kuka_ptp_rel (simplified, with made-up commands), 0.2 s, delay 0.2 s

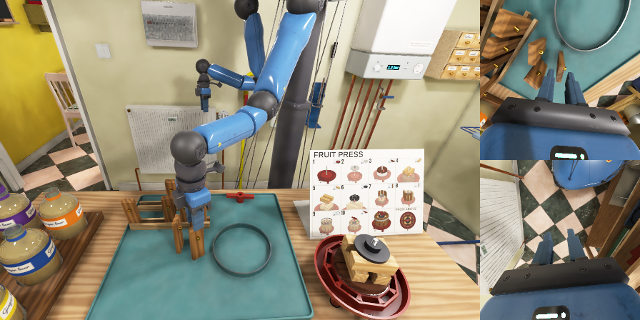R joints 14 -22 133 0 -111 -14, 284 -267 184, 0 0 -100, 0 100 0, 30. L joints 32 32 63 0 -95 -20, 542 503 159, 0 0 -100, -21 98 0, 24. Torso joints 813. Base. Camera 625 925 617, -37 -76 -53, -91 41 5

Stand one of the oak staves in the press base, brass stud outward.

R: PTP_REL {A1 -0.02, A2 0.04, A3 -0.05, A4 0.00, A5 0.00, A6 0.02}
L: PTP_REL {A1 0.16, A2 0.42, A3 -3.45, A4 0.23, A5 2.95, A6 -0.92}
